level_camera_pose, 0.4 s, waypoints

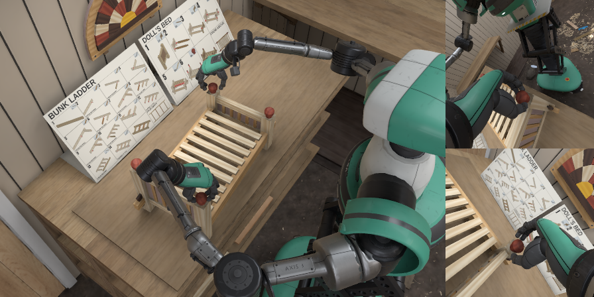R -39 1109 1045, 1 100 1, -99 0 13, 39, tips 14 19 124, 24 73 125, 6 74 125, -10 41 62, -21 40 56. L -63 1045 574, 0 100 2, -94 0 -33, 25, tips 15 -26 124, 24 -65 125, 6 -66 125, -10 -43 56, -22 -42 51. Base. Camera 1320, 0 82 58, 100 0 0
R490777511501600501401500513039t500500500i500500500m500500500r500500500l500500500 L484761393500600502406500467025t500500500i500500500m500500500r500500500l500500500 B500500500

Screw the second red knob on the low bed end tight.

R490777512500600501416500446040r500500502l500500502 L484761394499600500406499466009t493475491i498512496m500512495r500500501
